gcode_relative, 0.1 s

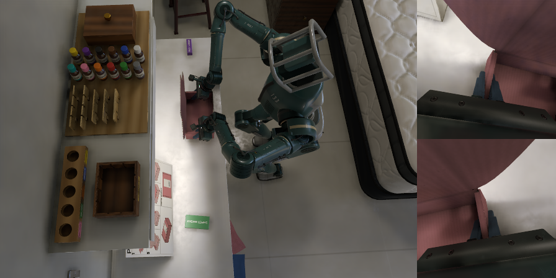R 470 -116 27, 50 -2 -86, -3 -100 1, 9. L 471 109 42, 49 -2 -87, -1 -100 1, 8. Base. Camera 459 689 1514, -3 -35 -93, -100 6 1

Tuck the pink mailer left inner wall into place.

T1 G91 G1 X0.0 Y0.0 Z0.0 A0.0 B0.0 C0.0 S0.0
T2 G91 G1 X0.0 Y0.0 Z0.0 A0.0 B0.0 C0.0 S4.1
